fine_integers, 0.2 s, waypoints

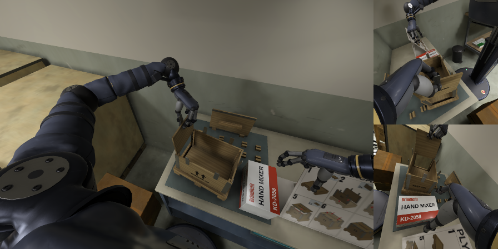R 468 -193 267, -13 14 -98, 36 93 8, 96, tips 15 -12 123, 24 101 126, 6 106 125, -10 40 67, -21 39 60. L 435 230 321, -42 -5 -91, -3 100 -4, 3, tips 15 -34 124, 23 -52 125, 7 -52 125, -10 -43 56, -22 -42 51. Base. Camera 119 39 734, 58 33 -74, 49 -87 0
46783,-19271,26699,-5350,-29320,-1722,9600,1462,-1180,12309,2360,10124,12573,611,10597,12510,-1010,4024,6654,-2139,3894,5956,43475,22998,32144,293,-27109,609,320,1517,-3355,12361,2323,-5166,12523,653,-5184,12455,-1049,-4293,5565,-2221,-4203,5092,0,0,0

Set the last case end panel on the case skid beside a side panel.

46786,-19312,26684,-5350,-29319,-1726,9600,1473,-1103,12289,2379,10462,12489,603,10553,12484,-953,4019,6644,-2165,3913,5899,43584,23342,32036,1242,-27086,812,0,1619,-4389,12056,2252,-4603,12312,585,-4608,12137,-1070,-4311,5555,-2175,-4206,5075,2,0,2
